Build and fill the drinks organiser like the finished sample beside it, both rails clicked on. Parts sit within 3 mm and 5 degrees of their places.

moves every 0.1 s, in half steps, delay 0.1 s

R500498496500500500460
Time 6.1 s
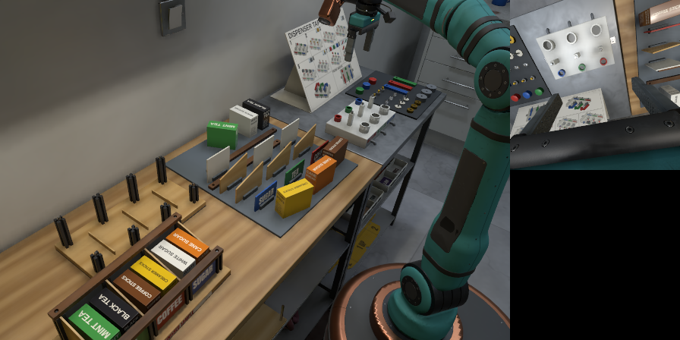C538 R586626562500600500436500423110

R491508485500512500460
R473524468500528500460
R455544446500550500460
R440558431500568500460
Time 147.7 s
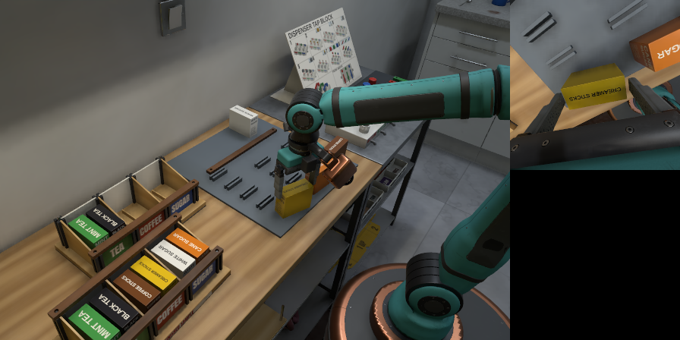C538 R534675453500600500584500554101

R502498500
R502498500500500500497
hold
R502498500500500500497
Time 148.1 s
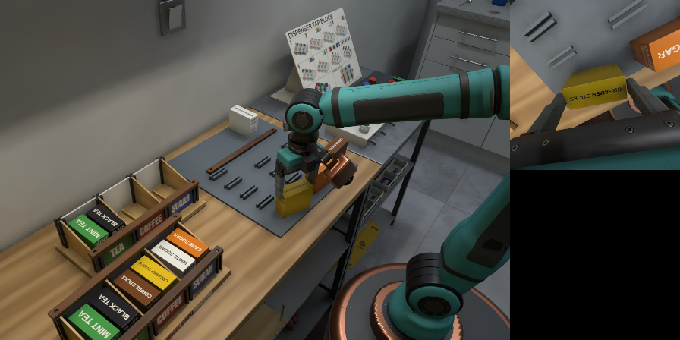C538 R534675453500600500584500554095

hold
R502498500500500500497
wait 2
R500468498
R494438497
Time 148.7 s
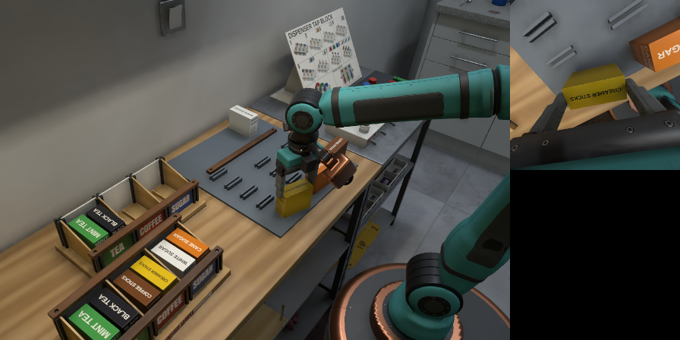C538 R534675453500600500584500554091

R467408493500510500500
R431400488500522500500
R390416481500538500500
R362440478500550500500
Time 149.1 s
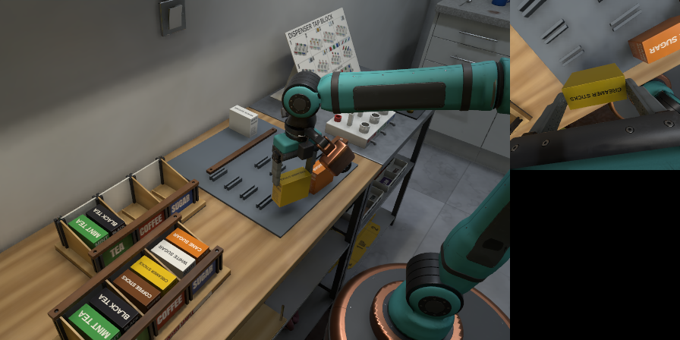C538 R529662452500600500587500550091

R345462473500556502500
R339476472500560502500
R339480472500560502500
R339482472498560502500
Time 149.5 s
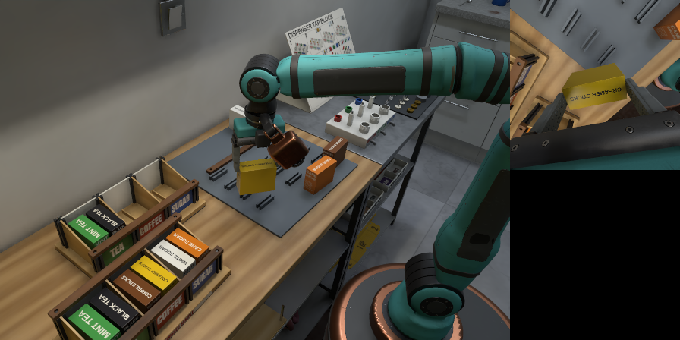C538 R504654449500600500598500521091

R337482474498560502500
R337484472500560502500
R337484474500560502500
R339484472500560502500
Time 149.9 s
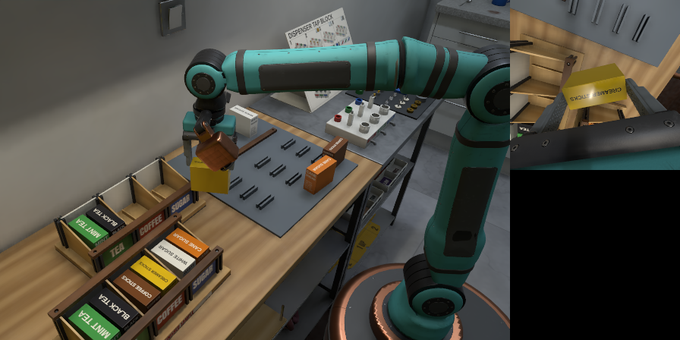C538 R477651444500600500599500485091

R343484475500558502500
R353484477500554502500
R378486480500544502500
R408488484500532502500
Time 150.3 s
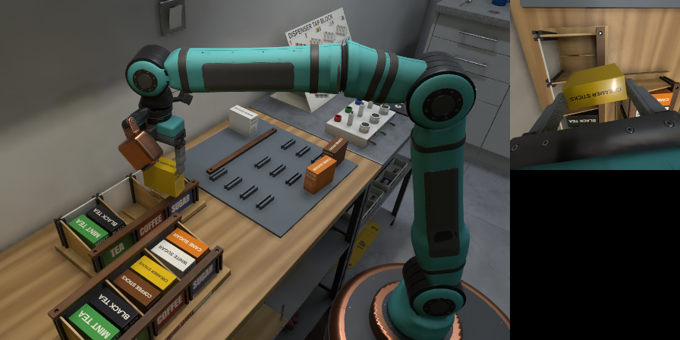C538 R449648440501600500588500453091

R447492491500518502500
hold
hold
hold
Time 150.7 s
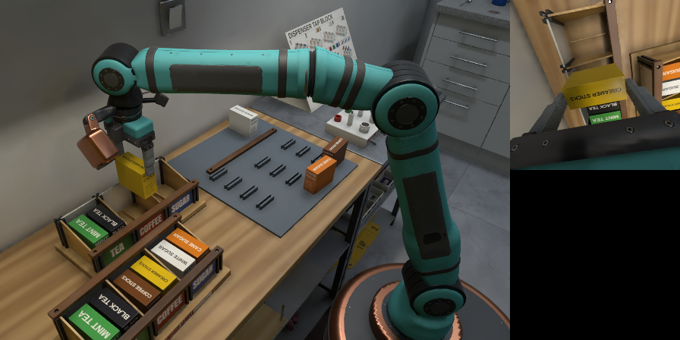C538 R437647438500600500580500441091

hold
R500514500
R500532500
R500556500
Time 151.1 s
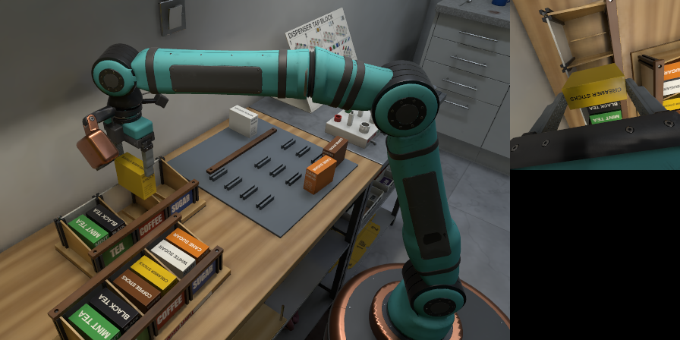C538 R437648438500600500580500440091

R502572500
R504580500
R504582502
R504572502
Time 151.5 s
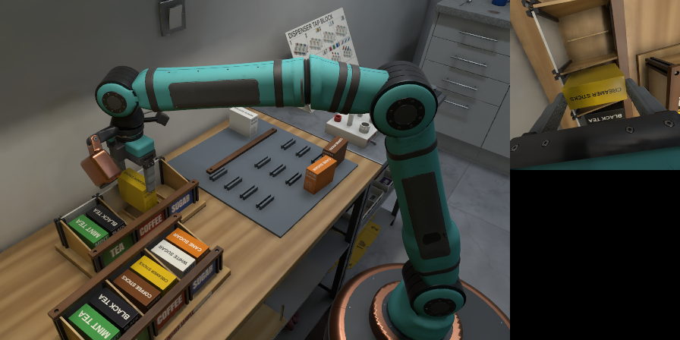C538 R437661438500600500580500440091

R502558502
R502538500
R502522500
R502510500
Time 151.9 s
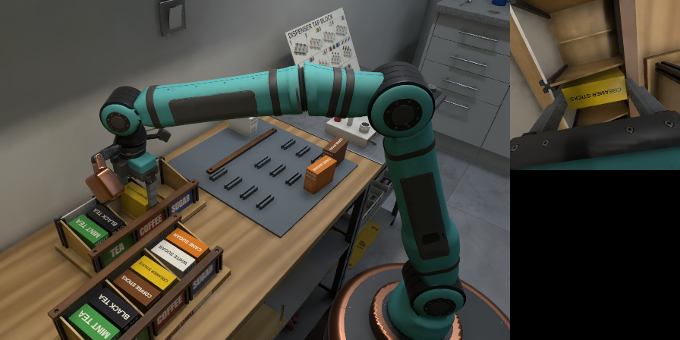C538 R437671438500600500580500440091

hold
hold
R502498500500500500503
hold
hold
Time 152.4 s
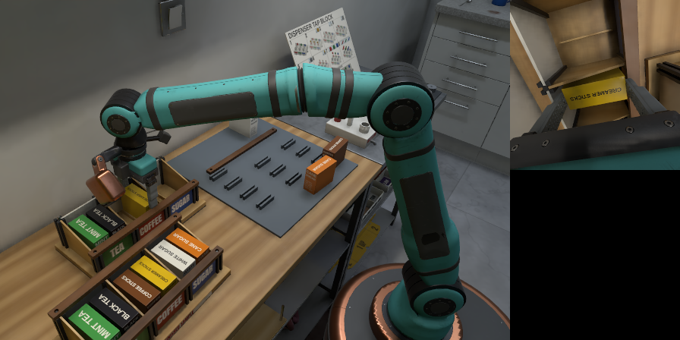C538 R437672438500600500580500440093

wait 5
R504496500
hold
hold
R504470504
R509442511
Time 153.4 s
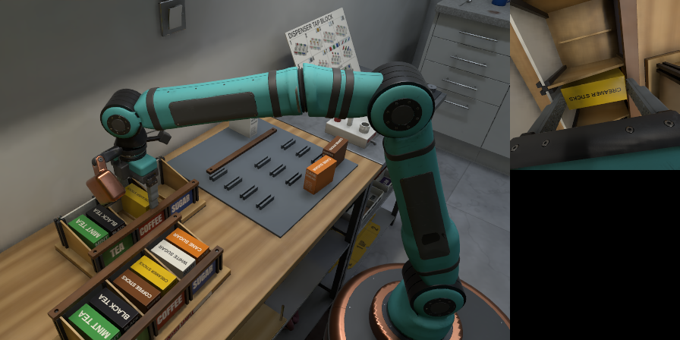C538 R437672438500600500580500440094

R526422540
R545424574500502500500
R564448609
R573472628500502500510
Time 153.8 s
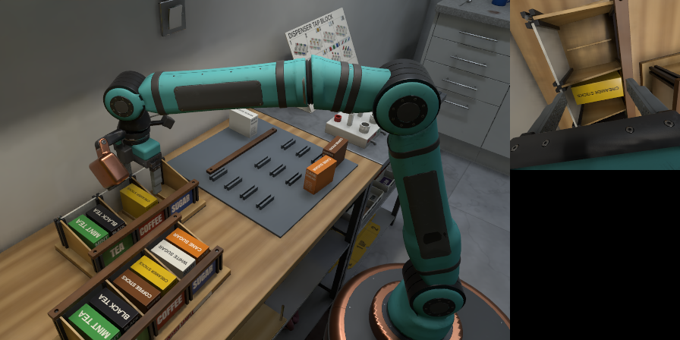C538 R440662443500600500580500440094

R580496638500502500500
R582506639
R582508639500502500500
R580508640
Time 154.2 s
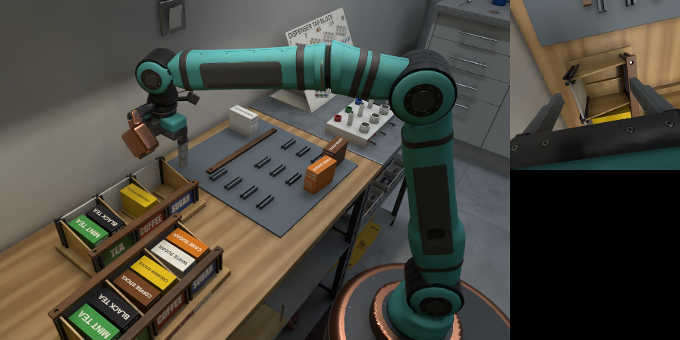C538 R453660466500600500579500439104

R580510640502502500500
R582510641502502500500
R582510641
R582508641502502500500
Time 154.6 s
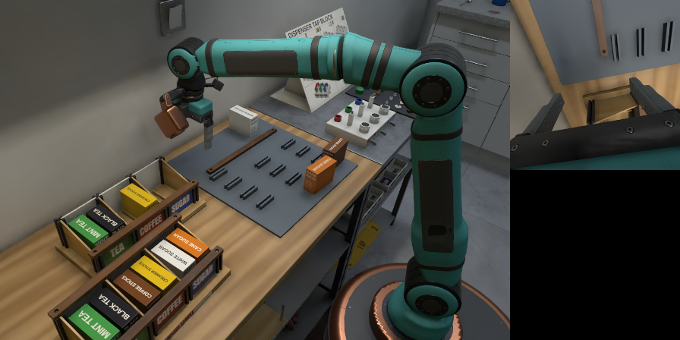C538 R466662489500600500579500439104

R580510642
R580510640500502498500
R580510640500502498500
R580510640
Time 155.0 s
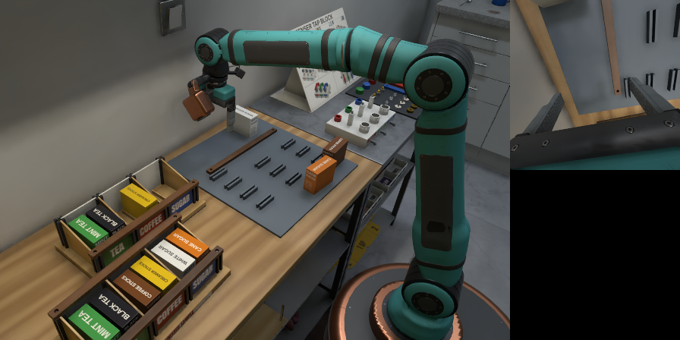C538 R480663513500600500578500438104

R580510636502502500500
R575510628
R561508605502502500500
R547504580
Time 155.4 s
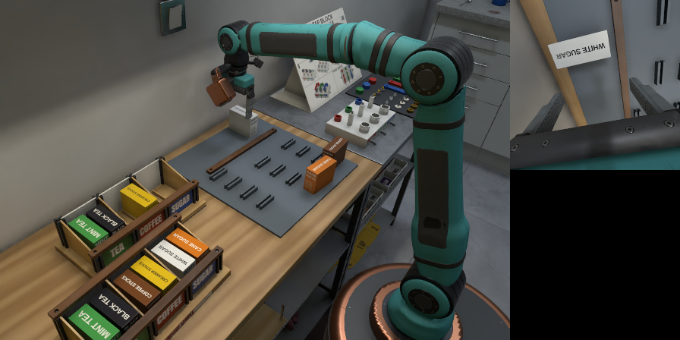C538 R493665536500600499578500437104

R526502546
R514500521
hold
hold
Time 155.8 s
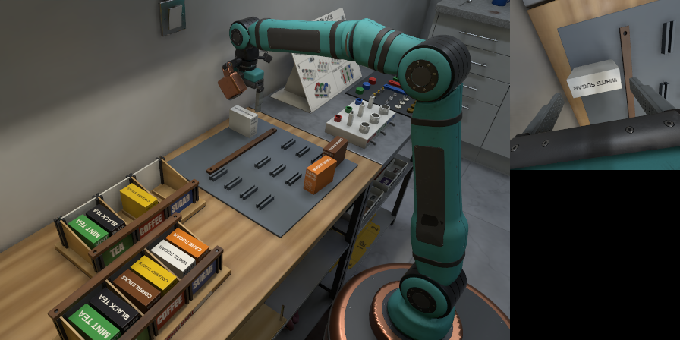C538 R499666547500600499577500437104

hold
hold
hold
R498498498
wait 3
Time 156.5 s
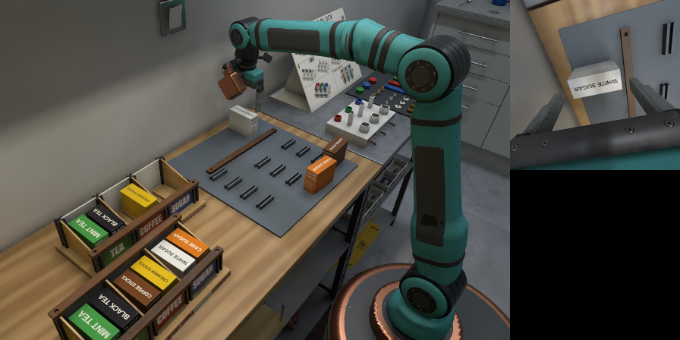C538 R499667547500600500577500437104

hold
R502524496
R502548496
R502552496
R502534498
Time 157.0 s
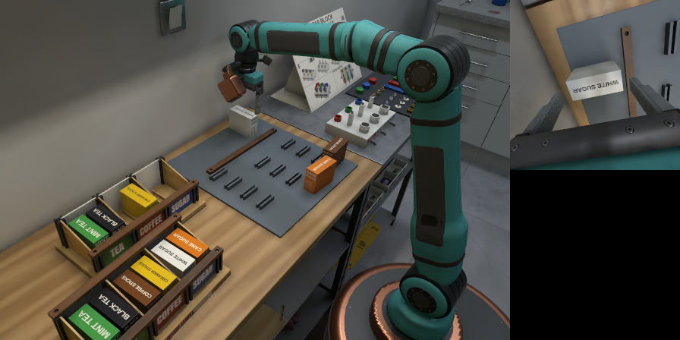C538 R499670547500600500577500437104

hold
hold
hold
R502498498500500500497
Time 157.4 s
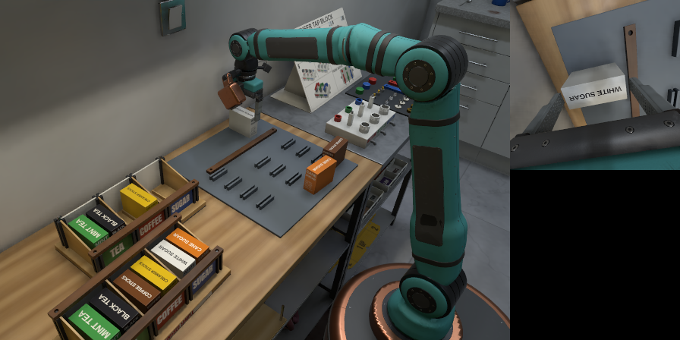C538 R499675547500600500577500437104

hold
R502498498500500500497
hold
R500496500500500500497
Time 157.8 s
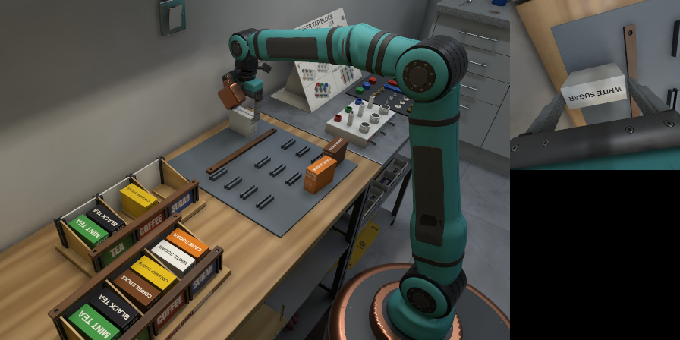C538 R499675547500600500577500437098

hold
R500498500500500500497
R502498498
R502498498500500500497
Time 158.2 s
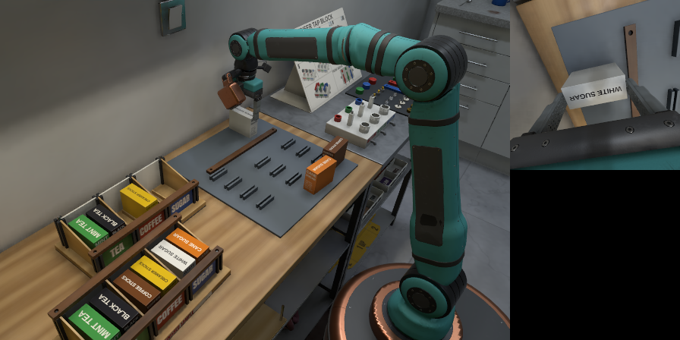C538 R499675547500600500577500437092

hold
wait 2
R495474488
R488450473
R469434438
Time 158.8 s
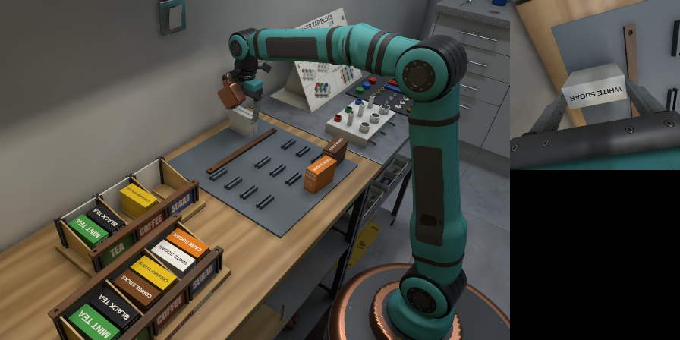C538 R498674546500600500577500437091

R450434406
R435444379
R428450366500498500500
R428456362
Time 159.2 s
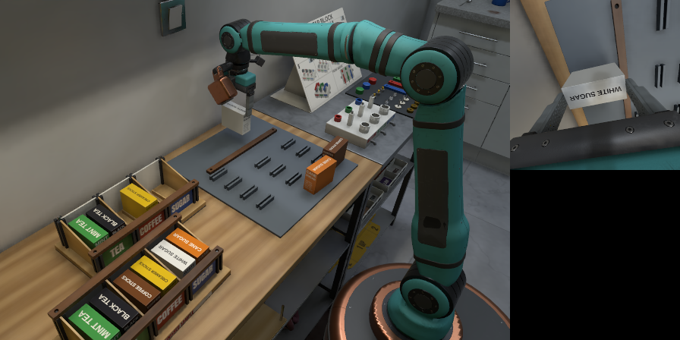C538 R491664533500600500577500437091

R426458360
R428460360500498502500
R426458360
R426458360
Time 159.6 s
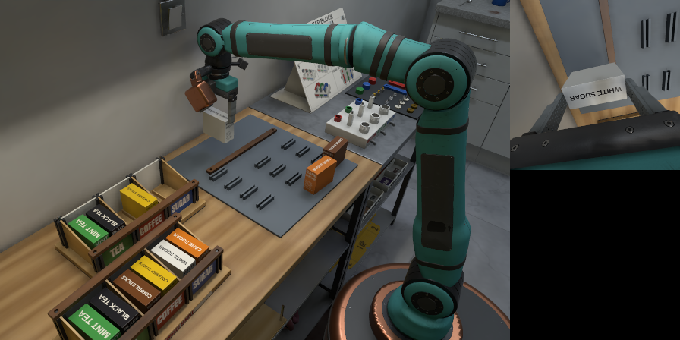C538 R478657510501600500578500437091

R426458360498498500500
R426458360
R428458362498496500500
R428460362
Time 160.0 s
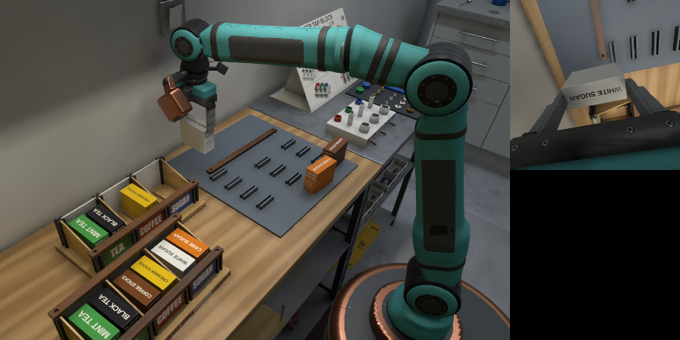C538 R465650486500600500579500438091

R428462362
R428470364
R433482373498498502500
R449506402
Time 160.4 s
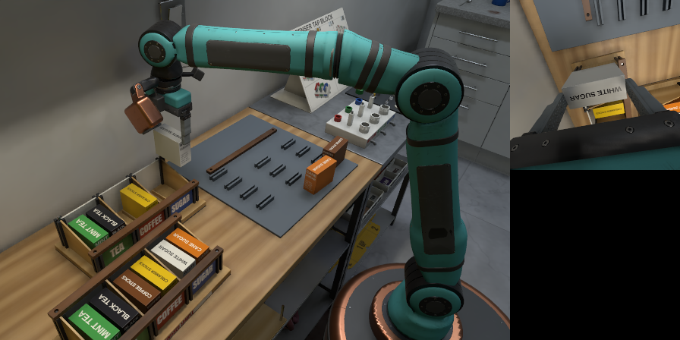C538 R453644462500600500579500439091

R466524435
R483522467
R495512486
R500502496
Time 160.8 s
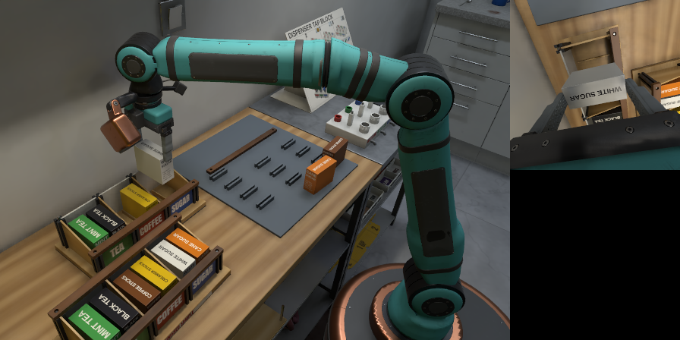C538 R445646449500600500580500440091

hold
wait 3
R504496502
hold
hold
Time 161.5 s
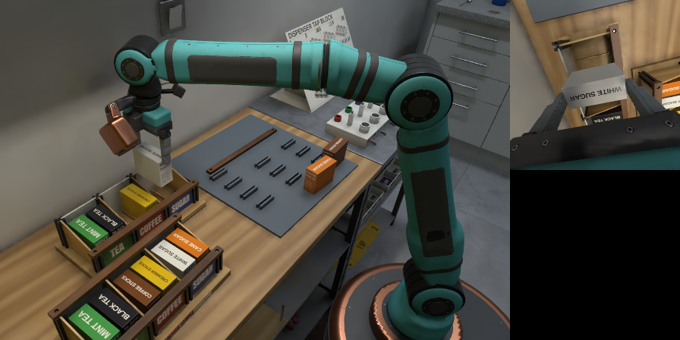C538 R445647448500600499580500440091

R504496502
hold
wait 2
R502514500502500500500
R502534498
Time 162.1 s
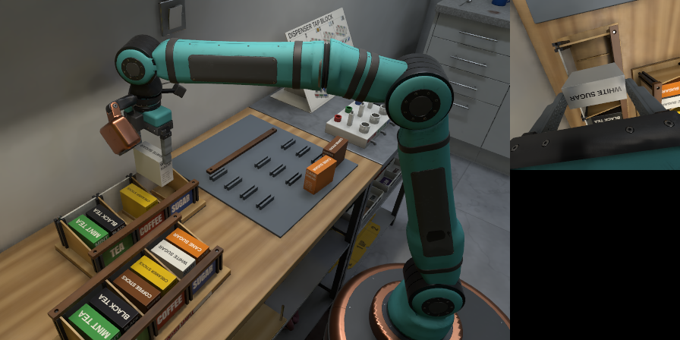C538 R445647449500600499580500440091

R502556498
R504572500
R504578500
R504580500
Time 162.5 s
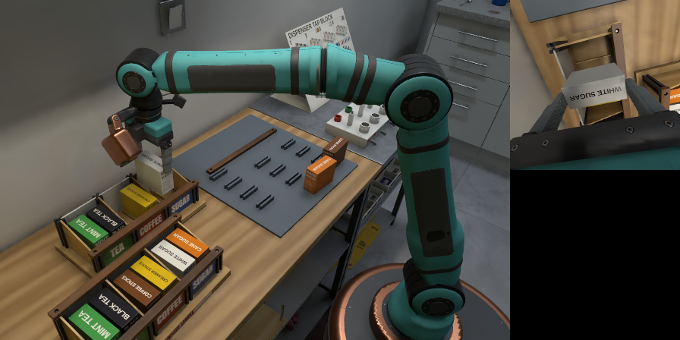C538 R445654449500600500580500440091

R502570500
R502558500
R502538502
R504524500
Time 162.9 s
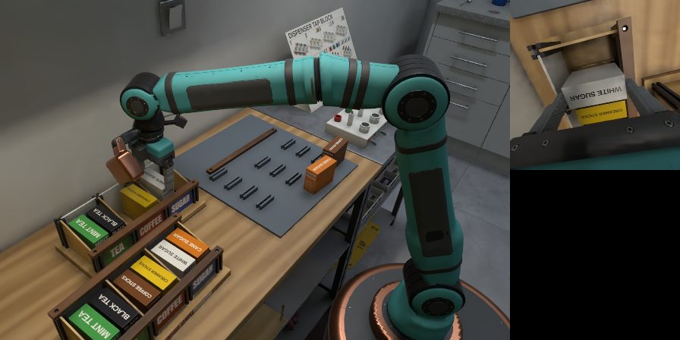C538 R445669449500600500580500440091

hold
hold
hold
R502498502500500500503
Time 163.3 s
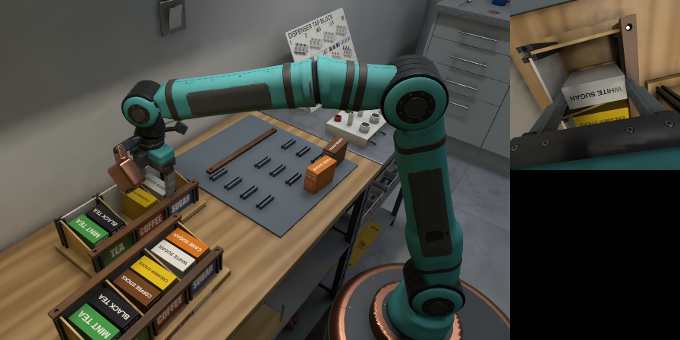C538 R445672448500600500580500440091

hold
hold
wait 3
R506470501
R516446505500502500500
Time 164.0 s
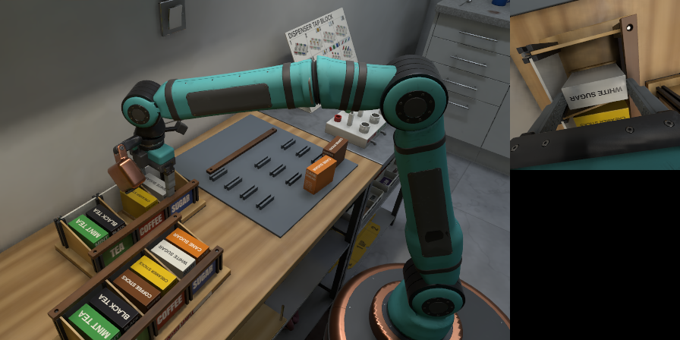C538 R445672449500600500580500440094

R550434522500514500500
R588444539500528500500
R619466556500540500500
R636482563500546500510
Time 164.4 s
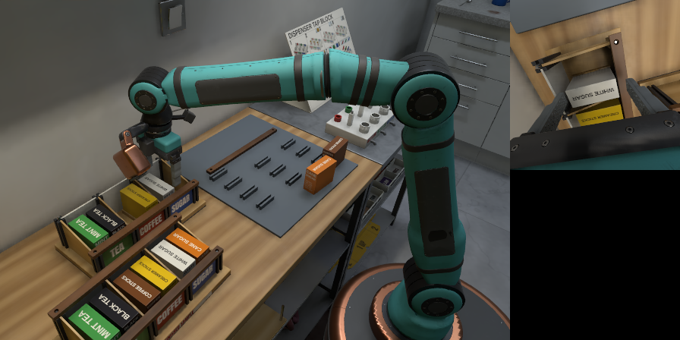C538 R452664452500600500576500435094

R642496564500550500500
R644502564500552500500
R644504564500552500500
R642504564500552500500
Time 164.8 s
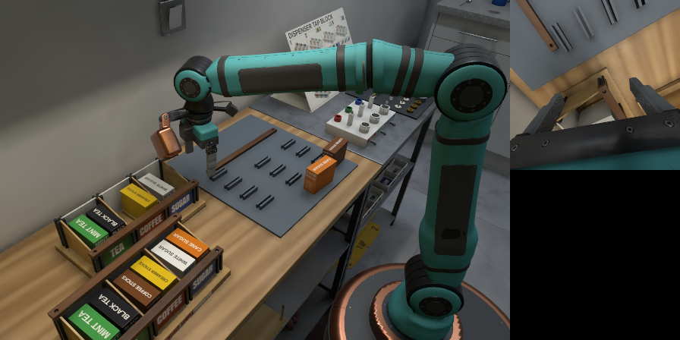C538 R475662462500600500554500416104

R642504564500552500500
R644504564502552500500
R644504566502552500500
R644504566502552498500
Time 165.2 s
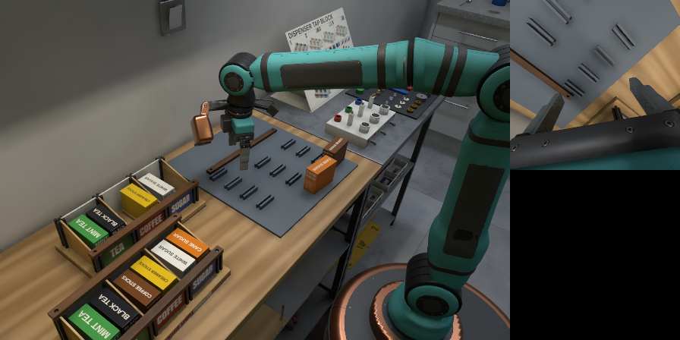C538 R499663473500600500525500403104

R642504566500552498500
R642504564500552498500
R642504564500552500500
R644502564502552500500
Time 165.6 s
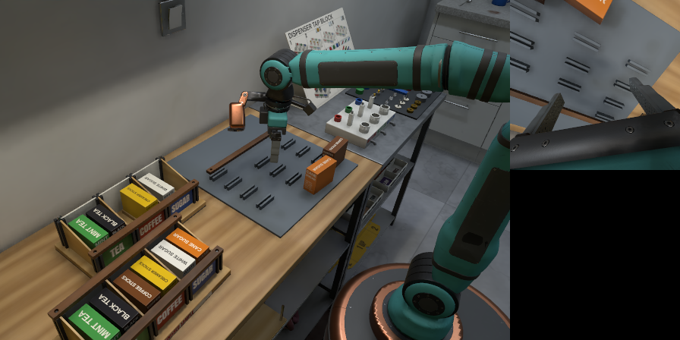C538 R523664484500600499494499400104

R644502566502552500500
R642504564502552498500
R636504563502550498500
R627504557502546498500
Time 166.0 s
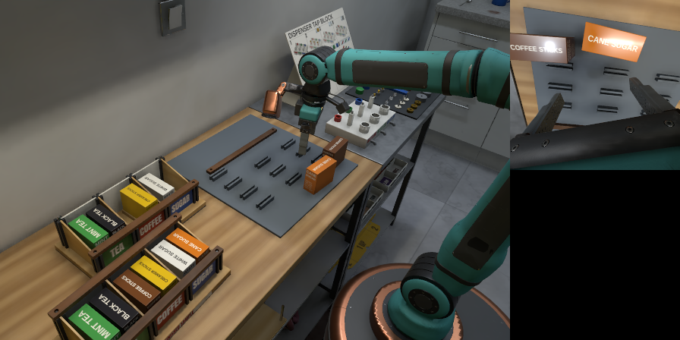C538 R547665495499600499464499407104

R605502549502536498500
R580500537502526498500
R548500522
hold
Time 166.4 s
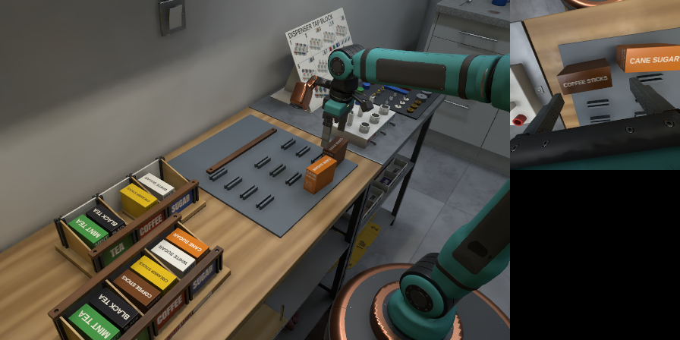C538 R566666504499600499443499418104

hold
hold
hold
hold
hold
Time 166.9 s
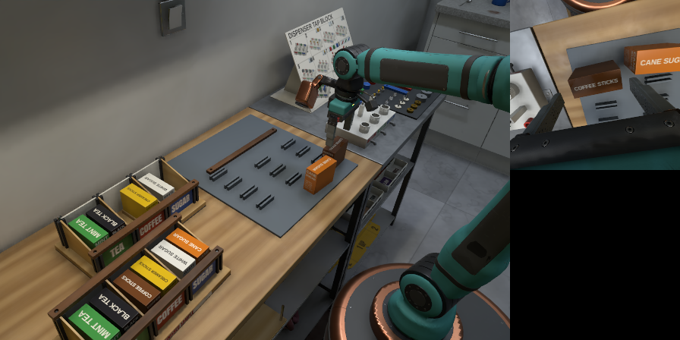C538 R569666505500600500441500419104

R500498498
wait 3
R500526498
R500550498500502500500
R500552498
R500534498
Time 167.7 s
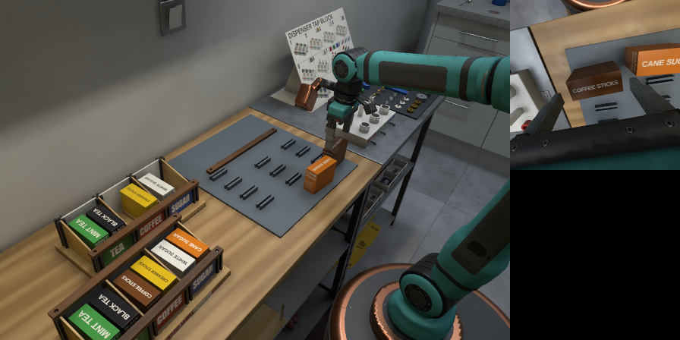C538 R569670505500600500441500419104

hold
hold
hold
R502498500500500500497
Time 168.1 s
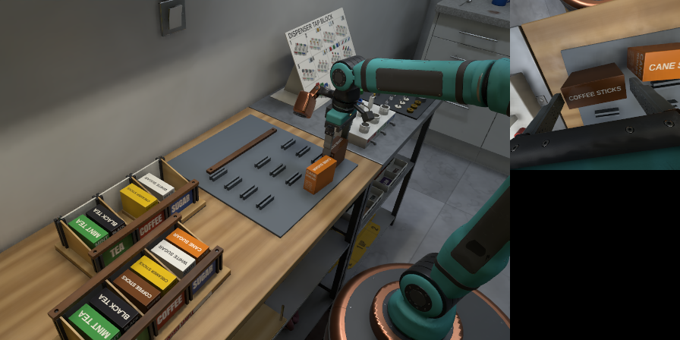C538 R568675505500600500441500420104

hold
R502498500500500500497
hold
R502498498500500500497
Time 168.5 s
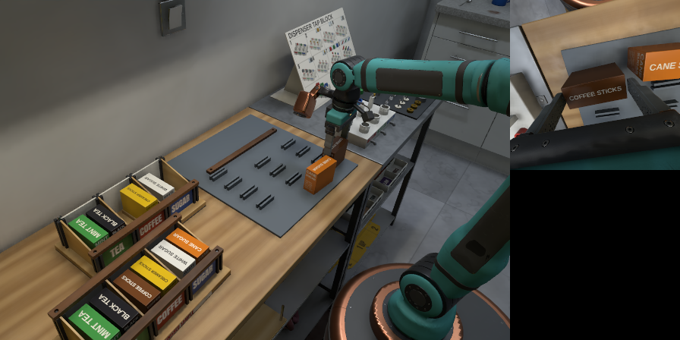C538 R569675505500600500441500420098

hold
R500498498500500500497
hold
R500498500500500500497
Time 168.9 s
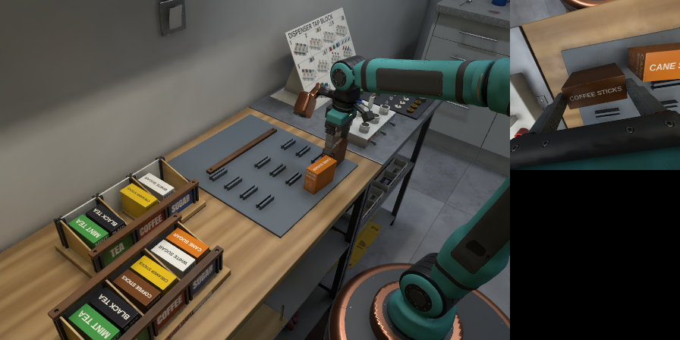C538 R569675505500600500441500420092

hold
hold
R502498498
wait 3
R502468500
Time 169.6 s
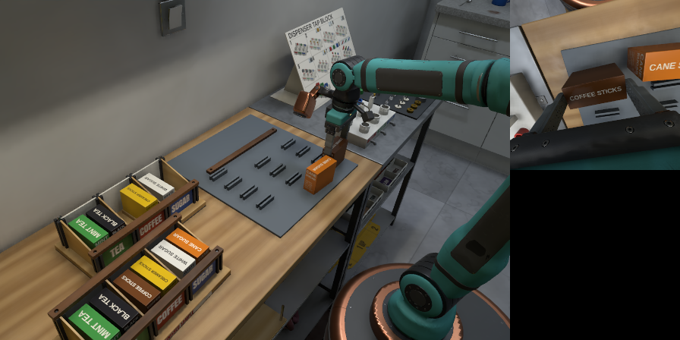C538 R569675505500600500441500420091

R500436498
R498394498
R489370493500502502500
R458372476500512502500
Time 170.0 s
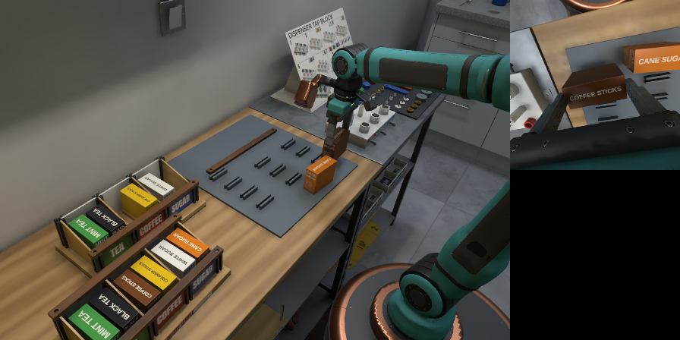C538 R568663505500600500441500420091

R422394453500522500500
R386432436500534500500
R367466425500542500500
R359488420500548500500
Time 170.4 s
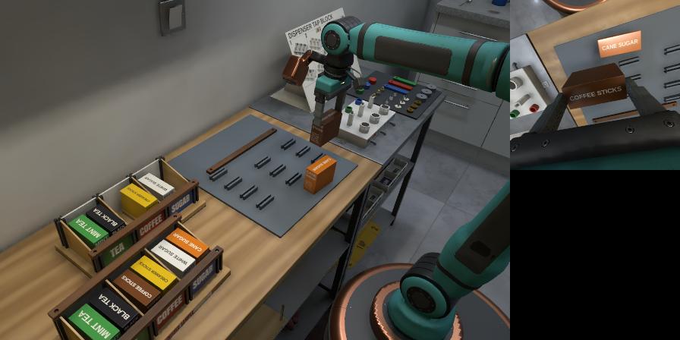C538 R555647498500600500430500428091

R356496416500548500500
R356500416498550502500
R356500416498550502500
R356502416498550502500
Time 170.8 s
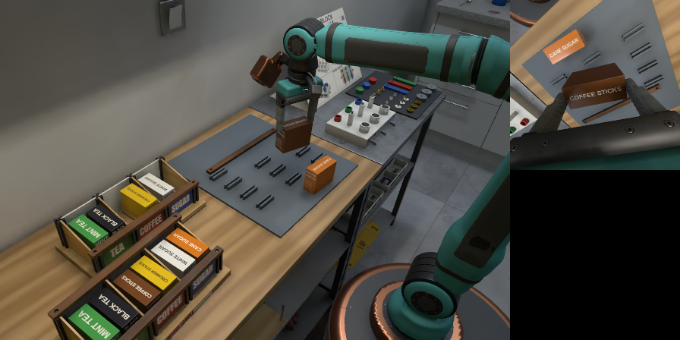C538 R530646484501600500413501451091

R354502416500548502500
R354502416500548502500
R354502416500548502500
R354502418498550500500
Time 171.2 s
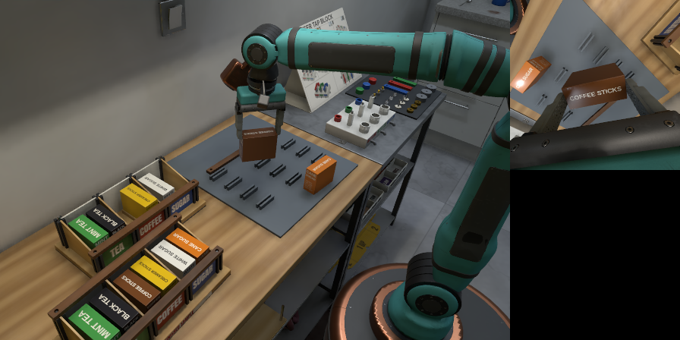C538 R506646471500600501402500478091

R354502418498550500500
R356502418498550500500
R356502418498548502500
R356502418500548502500
